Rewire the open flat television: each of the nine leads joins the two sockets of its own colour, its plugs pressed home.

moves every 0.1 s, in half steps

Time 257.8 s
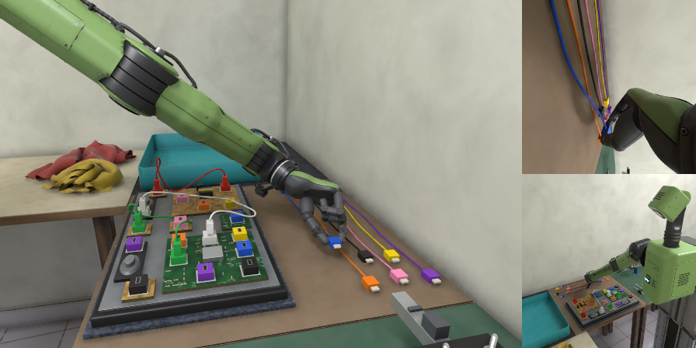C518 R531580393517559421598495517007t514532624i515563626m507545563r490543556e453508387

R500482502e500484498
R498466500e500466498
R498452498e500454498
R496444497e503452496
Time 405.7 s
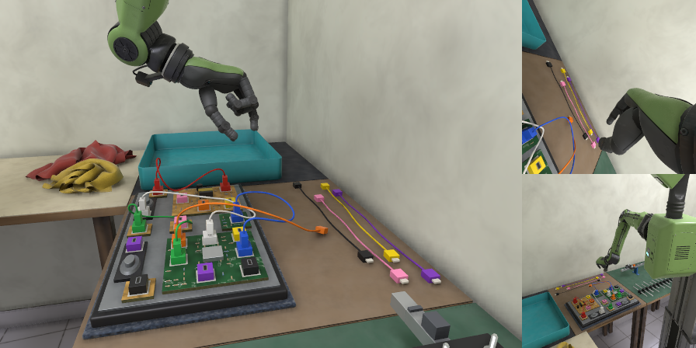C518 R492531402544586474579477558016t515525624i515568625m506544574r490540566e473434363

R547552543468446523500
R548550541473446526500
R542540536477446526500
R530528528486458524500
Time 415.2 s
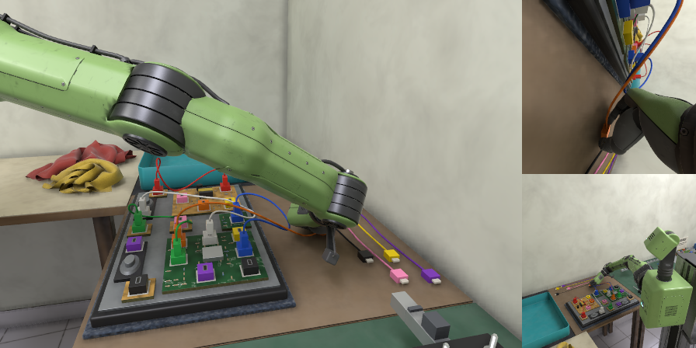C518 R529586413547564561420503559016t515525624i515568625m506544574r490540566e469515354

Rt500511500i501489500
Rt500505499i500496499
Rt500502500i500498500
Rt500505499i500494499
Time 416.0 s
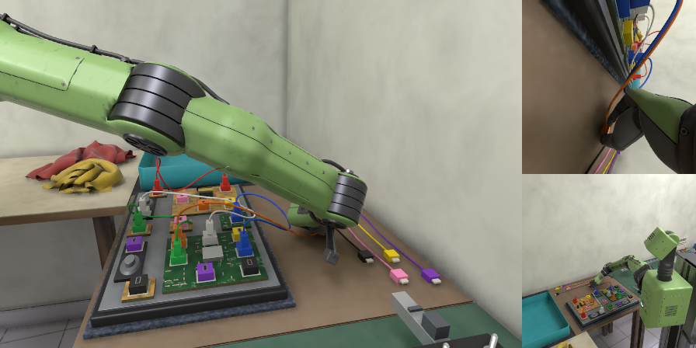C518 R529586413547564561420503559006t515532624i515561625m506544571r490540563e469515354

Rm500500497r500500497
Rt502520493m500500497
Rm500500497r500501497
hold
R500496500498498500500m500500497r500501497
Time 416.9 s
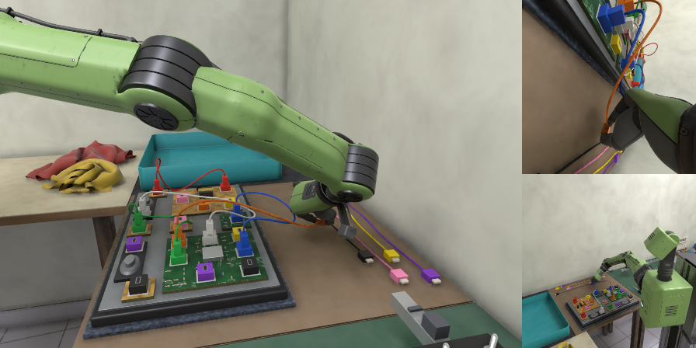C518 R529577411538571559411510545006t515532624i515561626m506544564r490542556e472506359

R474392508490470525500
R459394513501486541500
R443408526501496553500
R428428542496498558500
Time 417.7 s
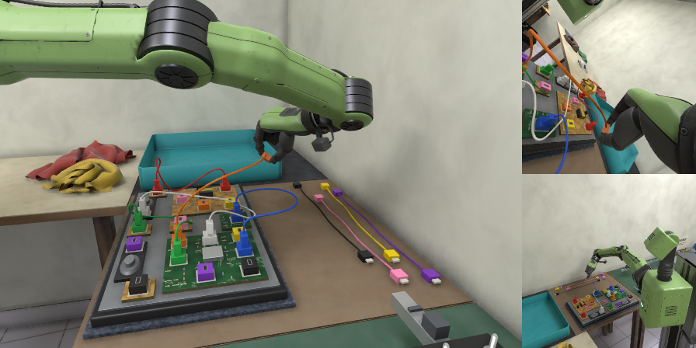C518 R502549426479583552419455538006t515532624i515561626m506544564r490542556e474496367

R407484577458510543500
R405484577453510536500
R403486576454514532500
R406488575460520530500
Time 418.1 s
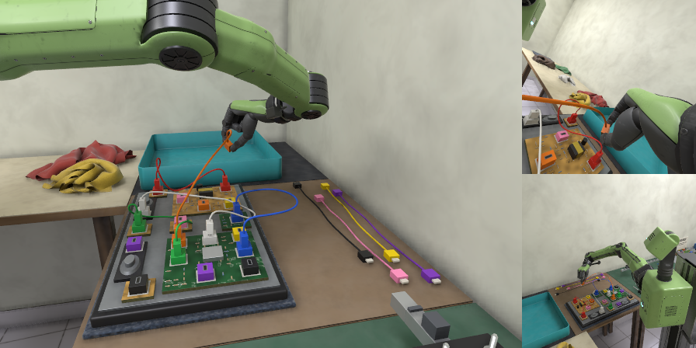C518 R481545441455585527438448559006t515532624i515561626m506544564r490542556e474490370

R406488575468522523500
R408486571473522518500
R421488559480520511500
R439492544487514504500
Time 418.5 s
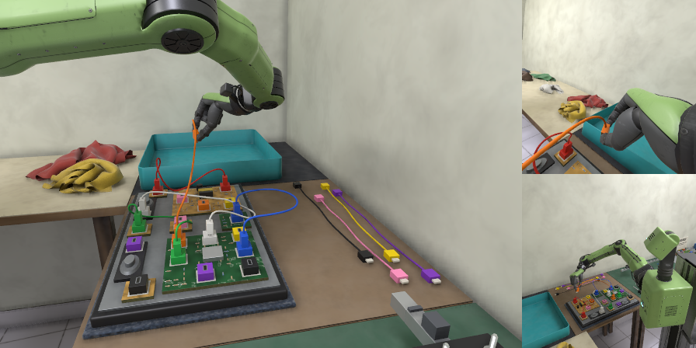C518 R459542457445582514457458580006t515532624i515561626m506544564r490542556e473485372

R468496523494508501500
R490498508
hold
hold
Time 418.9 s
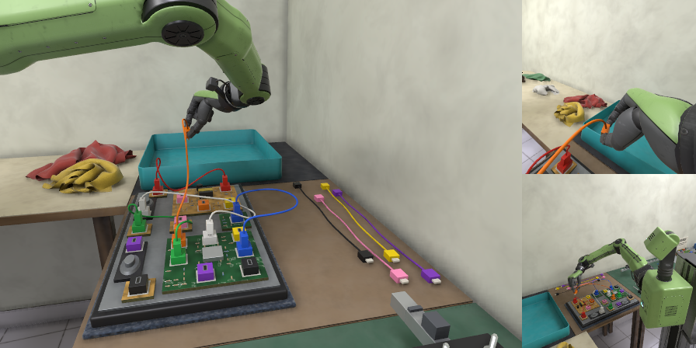C518 R455542460445583513460460582006t515532624i515561626m506544564r490542556e473483373

B500500499
B500500490
B500500474
R502500498 B500500456
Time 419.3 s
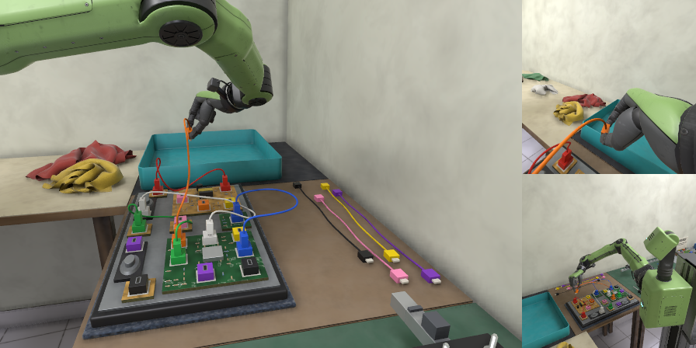C518 R458542456446583515462460584006t515532624i515561626m506544564r490542556e473483369

B500500444
B500500441
R500500500 B500500447
B500500460
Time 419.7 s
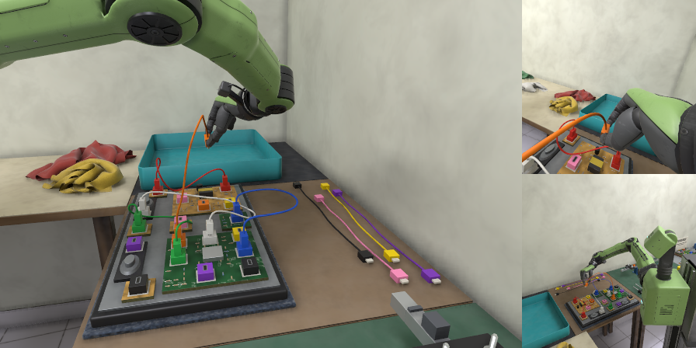C518 R472542436449582524477460589006t515532624i515561626m506544564r490542556e472483347

B500500478
R497500504
hold
hold
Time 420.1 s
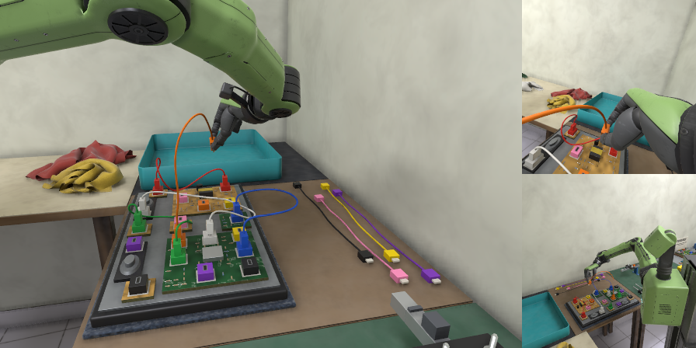C518 R474542431450582526481460589006t515532624i515561626m506544564r490542556e471483342

hold
hold
R511512504491504492500
R523528510482508485500
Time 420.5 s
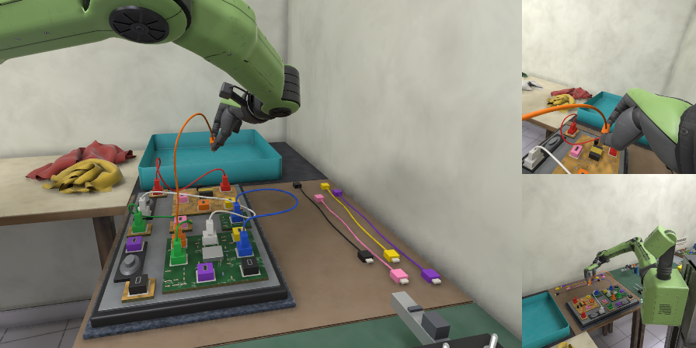C518 R475543431452584525480462591006t515532624i515561626m506544564r490542556e471482343

R512556510477510482500
R495580505473510483500
R486578502470504485500
R484562501471498483500
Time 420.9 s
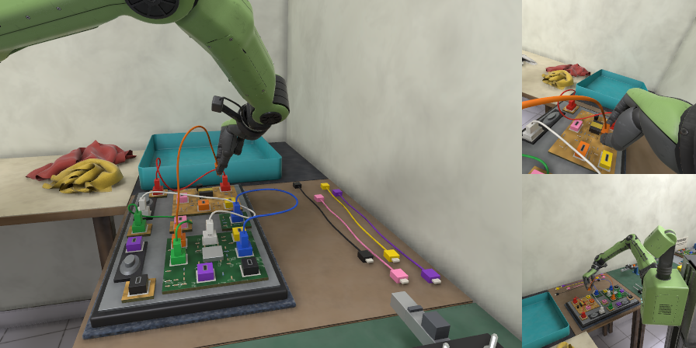C518 R476556432462592512483480596006t515532624i515561626m506544564r490542556e472476353

R487544504476494484500
R489530504484494489500
R495518503491496494500
R498510500494498497500
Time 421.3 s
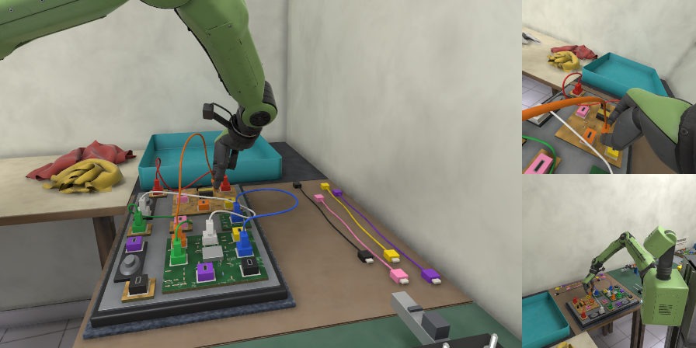C518 R474565432472596496478498597006t515532624i515561626m506544564r490542556e472472363

R500502500498498498500
hold
hold
hold
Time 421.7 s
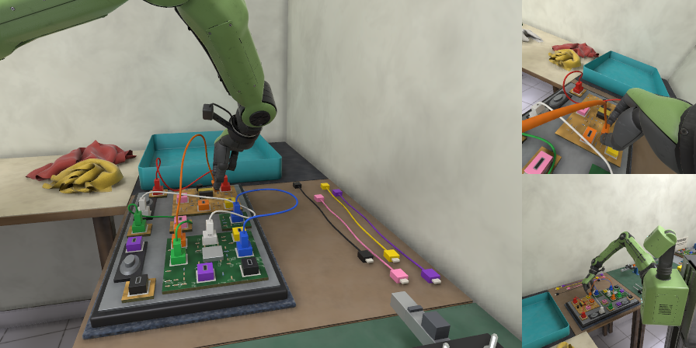C518 R474565431473596495477499597006t515532624i515561626m506544564r490542556e471472364

R480508499498498502500
R460514495497498506500
R458516495
R468516494
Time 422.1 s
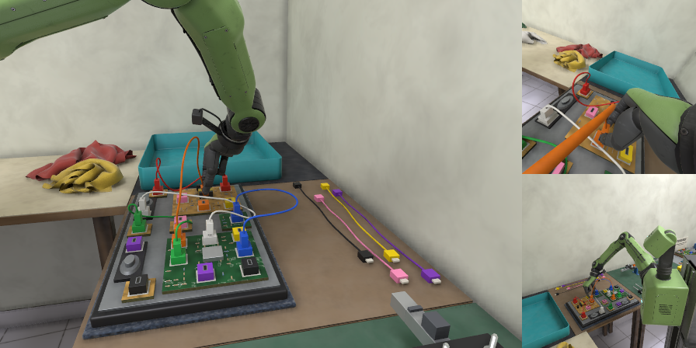C518 R467568431470595493476500597006t515532624i515561626m506544564r490542556e472472364

R481514495
R490512498500500498500
R496508499501500496500
R498506500
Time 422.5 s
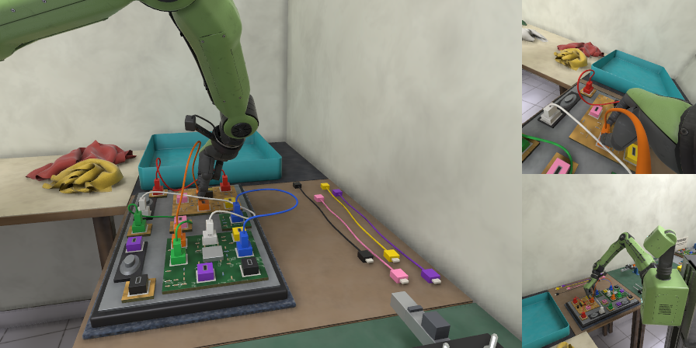C518 R465570430472596493476500597006t515532624i515561626m506544564r490542556e472473364

R500504500500500498500
R502504500
R504504501498500498500
R506504501
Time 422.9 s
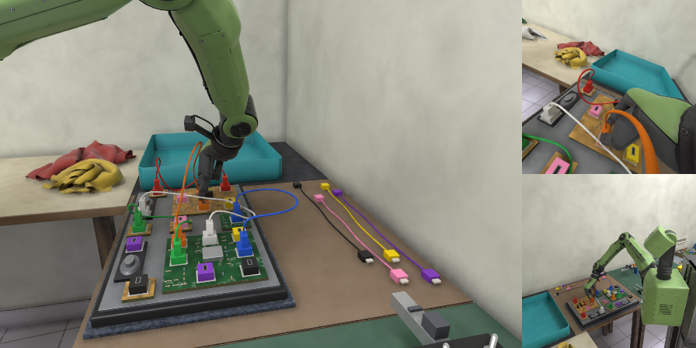C518 R465571430473596493476500597006t516532624i515561626m506544564r490542556e472473364

R506506501500500498500
R508506501501500496500
R508506501
R508506501501502496500
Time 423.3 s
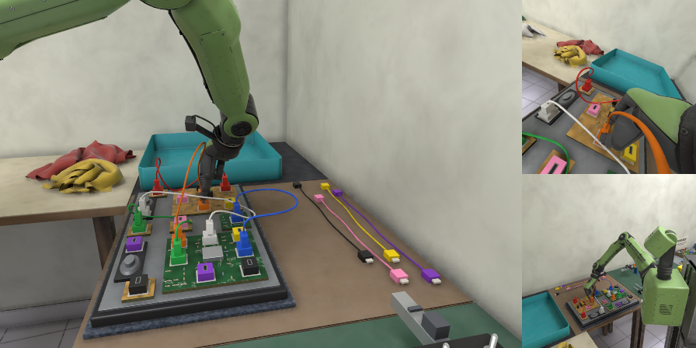C518 R466571430475597493476500597006t516532624i515561626m506544563r490542556e472472364

R508506501
hold
hold
R500504500500500500500
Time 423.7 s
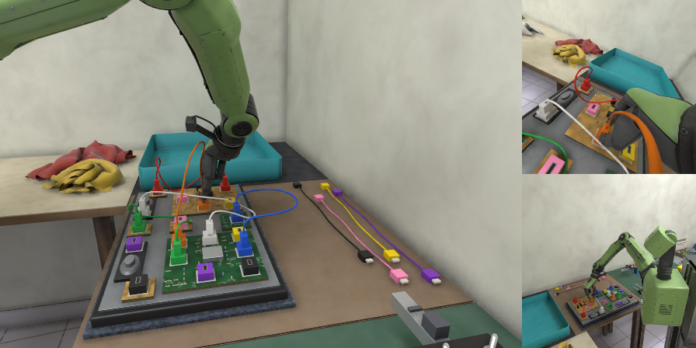C518 R467571431475597494476500597006t517532624i515561626m506544563r490542556e472472364

hold
R500506498
R500506498500500500500
hold
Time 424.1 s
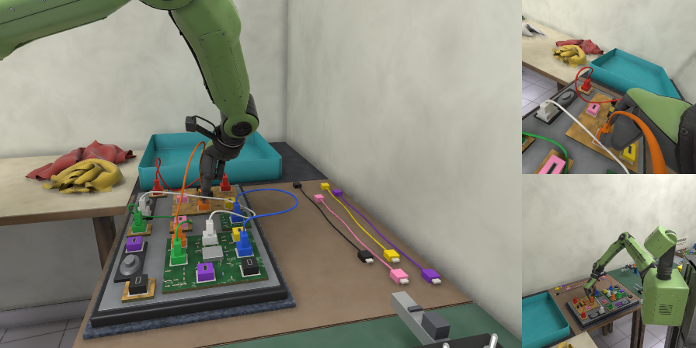C518 R467571431475597494476500597006t517532624i515561626m506544563r490542556e472472364

hold
R500502500t501527490i505474489m500501499r500501500
R500500500500500502500t501529488i505472487
R502498498504500503500t502529488
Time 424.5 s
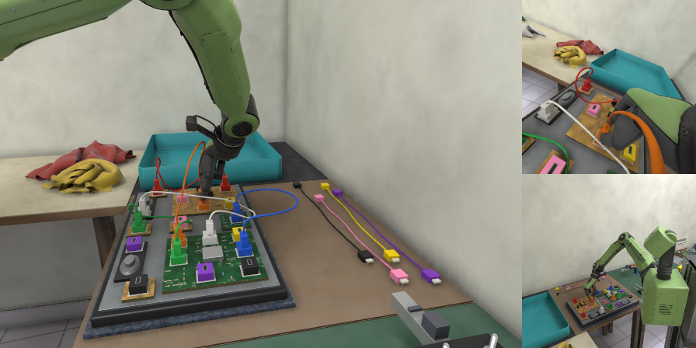C518 R466571430474596494476500597006t516532624i516561626m506545563r490543556e472472364

R502498498508500501500
R502498498508500499500
hold
R500502502
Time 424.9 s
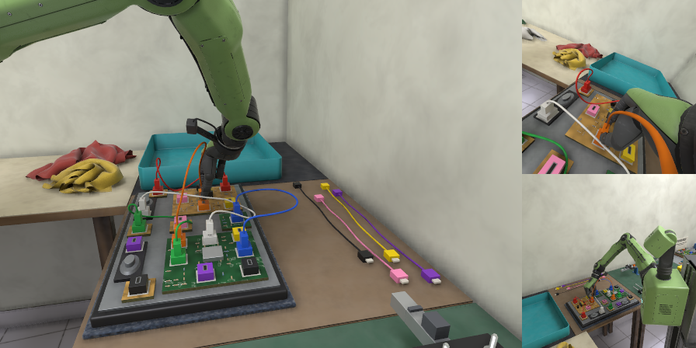C518 R467570430474596498476496597006t516532624i517561626m506545563r490543556e472474361

hold
R500504500500500498500
hold
R500506500
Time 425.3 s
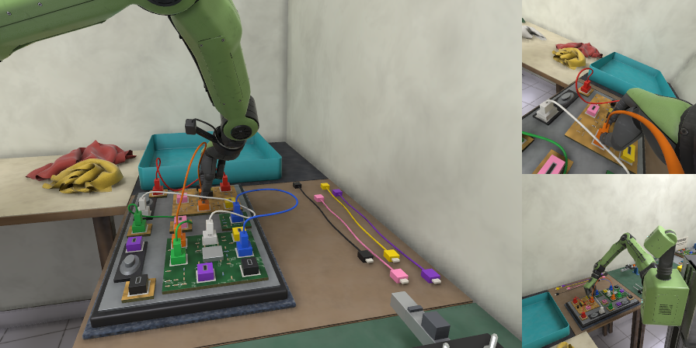C518 R467570430475597498476496597006t516532624i517561626m506545563r490543556e472474361

R500506500
hold
R500506500500500500500
hold
hold
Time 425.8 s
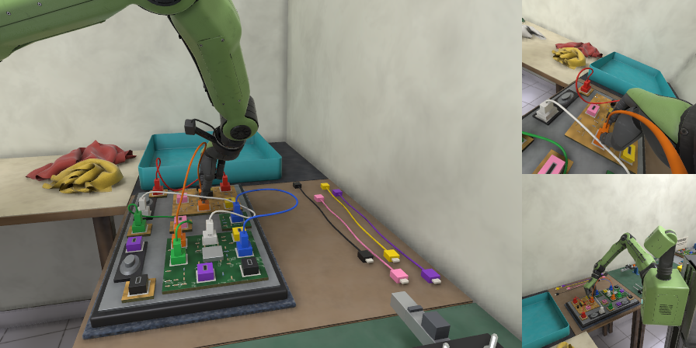C518 R467571430475597498476496597006t516532624i517561626m506545563r490543556e472474361

Rt503535484i505466482
Rt503536483i505465481
R500504500500502500500
R502502502500506502500
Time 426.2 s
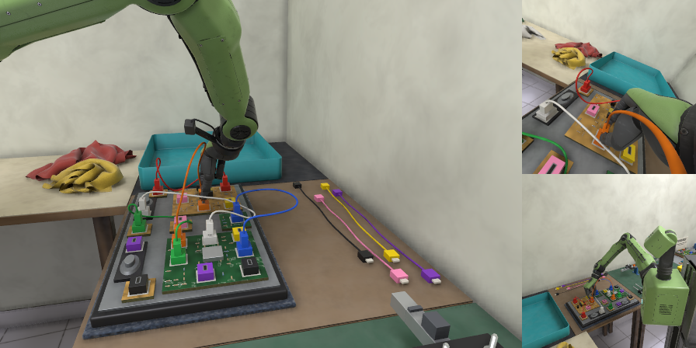C518 R467571431475597498477496597006t516532624i516560625m506545563r490543556e472474361

R504502503499516508500
R504504501498522512500
R503504496499512508500
R501504494502496502500
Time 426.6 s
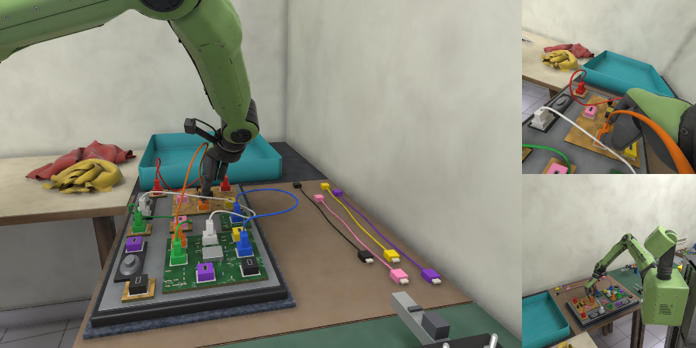C518 R467571430469595500486496599005t515532624i516560626m506545562r490543556e472476359

R499504496503484492500
R498504498504480489500
R500504502499492492500
R501504506496506499500
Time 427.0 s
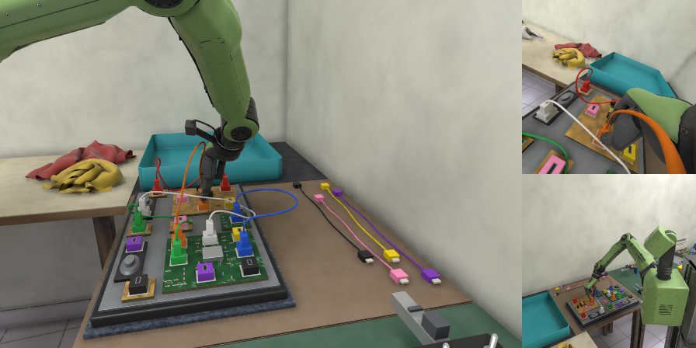C518 R467571430474597498478496597005t516532624i516560625m506545562r490543556e472475360

R502506502500510502500
R500506498504508503500
R503508496501512508500
R505510495496514510500
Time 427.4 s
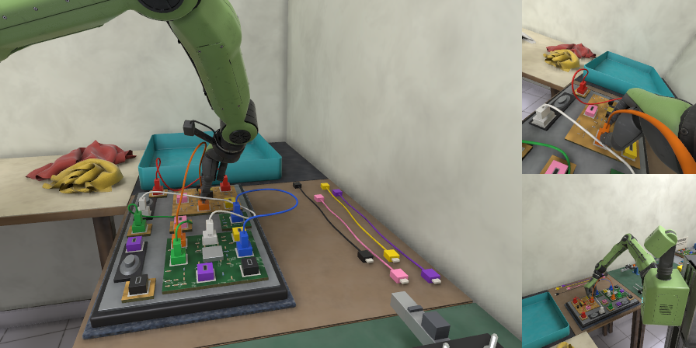C518 R467571430469595500486495599005t515532624i517560625m506545562r490543556e472476358

R502508498498500500500
R498508500502486490500
hold
R498510500500498498500
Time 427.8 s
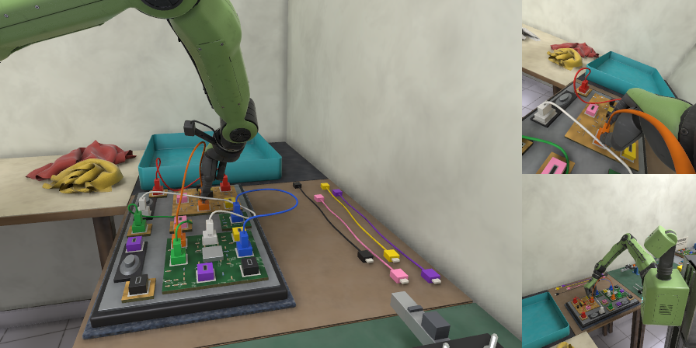C518 R467571430473596499480495598005t516532624i516560625m506545562r490543556e472475359

R500510498500502500500
hold
hold
Rt505540480i507462479
Rt505542478i508461477
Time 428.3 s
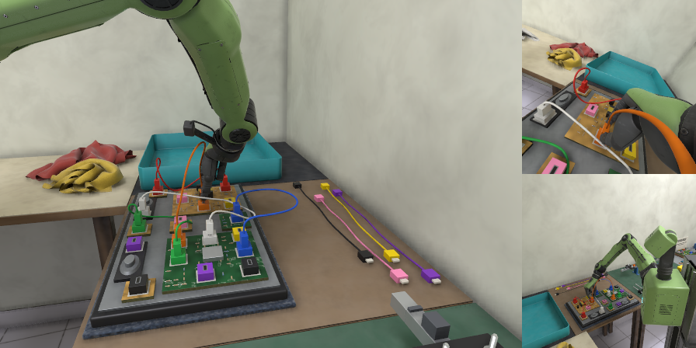C518 R467571430473596500481495598005t516532624i516560625m506545562r490543556e472475359

R500508502498500498500i508460476
R499506504
R500510498500502502500
R503512492501508506500
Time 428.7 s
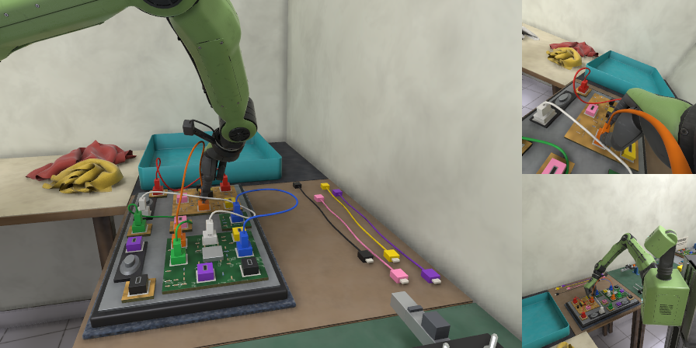C518 R467571430473596499481496598005t516532624i516560625m506545562r490543556e472475360

R503512494499512506500
R502514500498510502500
R500514500501498496500
R499516496501488492500
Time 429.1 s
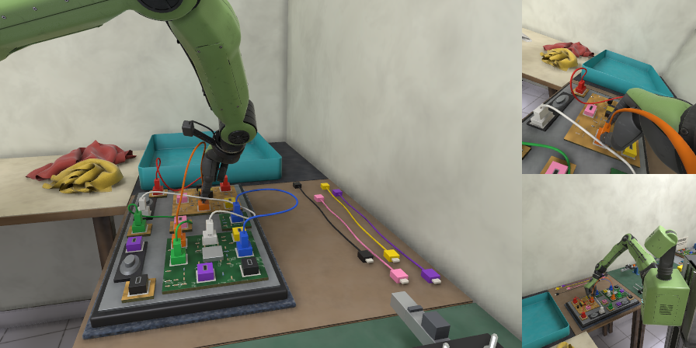C518 R467572430472596500485495599005t515532624i516560625m506545562r490543556e472476358

R499514496501492494500
hold
hold
R500506498
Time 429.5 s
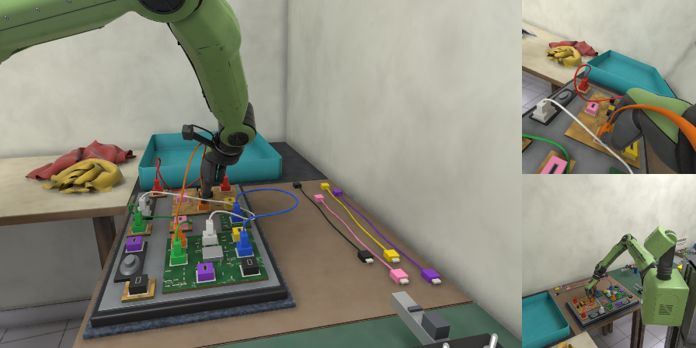C518 R467573430474597500482495598005t515533624i516561625m506545562r490543556e472476359

R502506498498502500500
hold
R500506498
Rt505541479i508460477
R500504498500500500500t504531486i506469485m500500502r500499502
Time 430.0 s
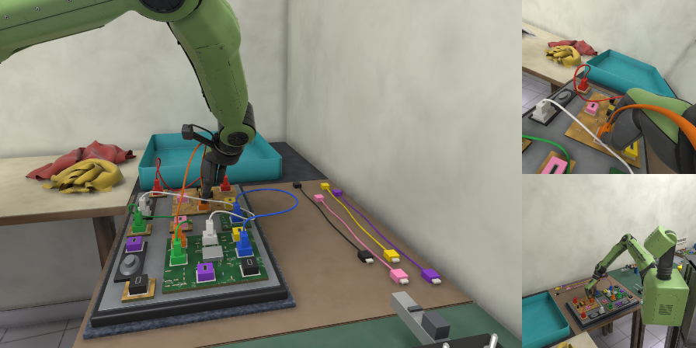C518 R467573430474597500482495598005t515533624i516561625m506545562r490543556e472476359

R500502498t501510496i502490496m500499506r500499505
R500502498t500494500i500505500m500497508r500496507
R500500500t499492500i499508500m500499508r500498507
Rt499492500i498507500r500499505
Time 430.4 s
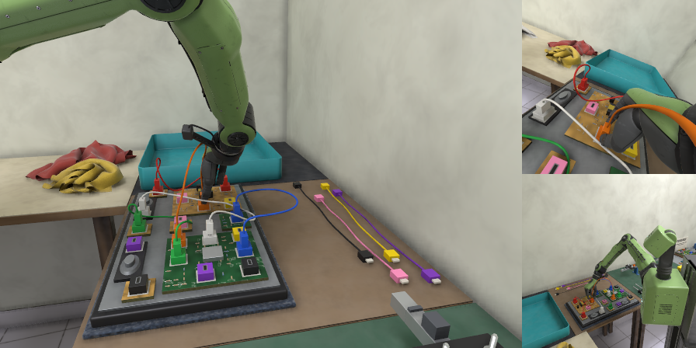C518 R467573430474596500482495598010t515529624i516565625m507543570r490540563e473476359

R502496500502500502500i499505500m500501503
R506482499512504510500t500499500i500501500m500500502
R514464498523508518500i500499500
R528434501530502524500
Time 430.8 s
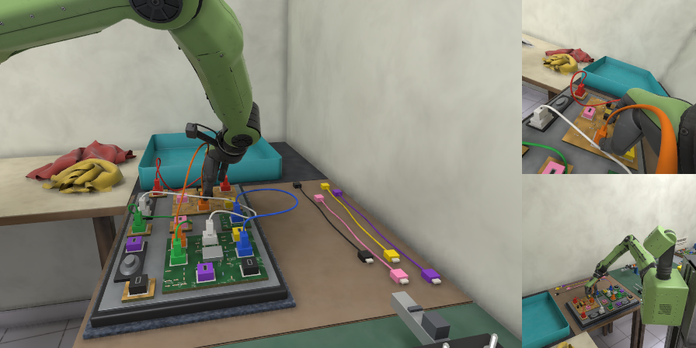C518 R468569430467594509486486598017t515525624i515569625m507543574r490540566e473480352

R538410503535496522500
R547410510533496506500
R558426518528502489500
R579466526521518471500
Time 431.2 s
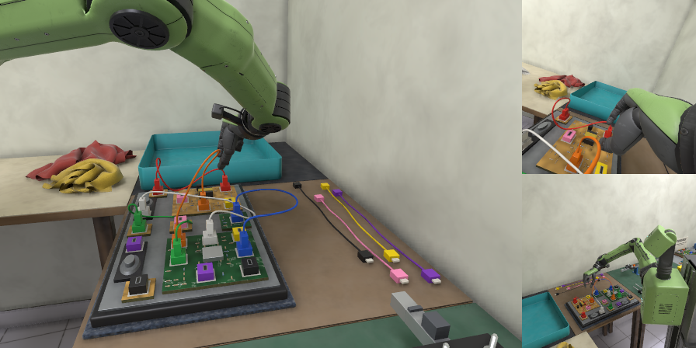C518 R478551433463588530486463592016t515525624i515569625m507543574r490540566e471484342

R594502529517534462500
R586516519510534465500
R569514510507528473500
R558508504504526476500
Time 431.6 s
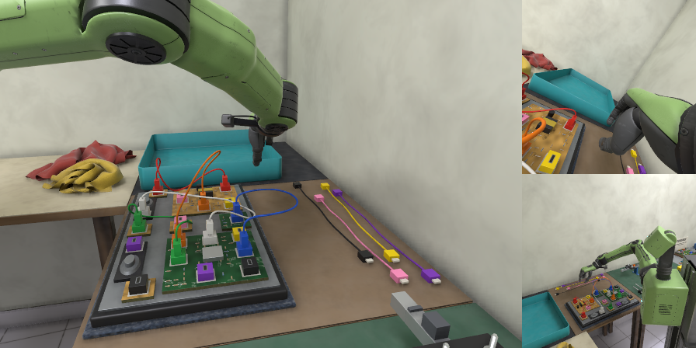C518 R497552438493590543496457590016t515525624i515569625m507543574r490540566e471489340

R555508499502526478500
R558508496500524478500
R558506494500524478500
R556504492500524480500
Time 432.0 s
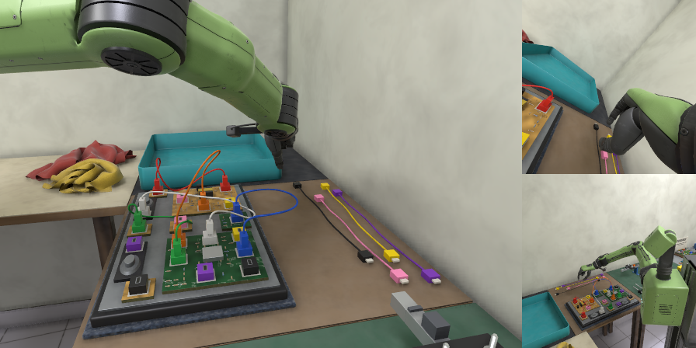C518 R511554437515589543506456590016t515525624i515569625m507543574r490540566e471491338

R553502487500524480500
R547502486499520482500
R539502487498518486500
R535502486498516487500
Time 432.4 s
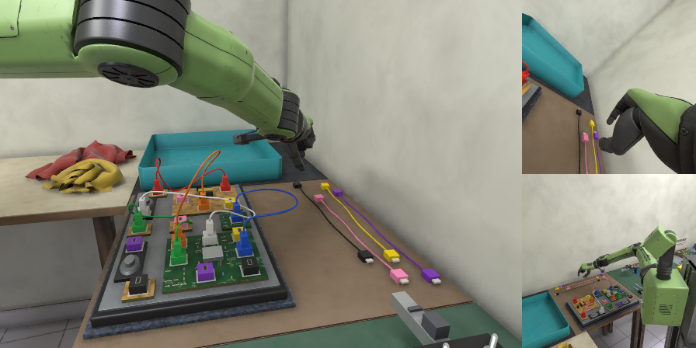C518 R522554434533586539514455588016t515525624i515569625m507543574r490540566e470494337

R535500486498516487500
R533498484496516487500
R533498484496516487500
R531498483498516489500
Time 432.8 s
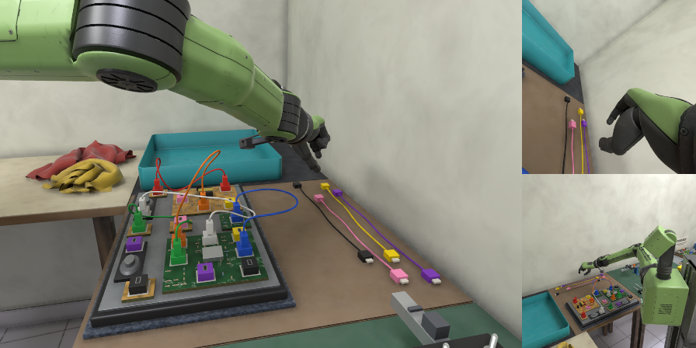C518 R529554431543584533519456588016t515525624i515569625m507543574r490540566e470495336

R532498481498516489500
R532498479496516489500
R530498477496516489500
R530498477496516489500
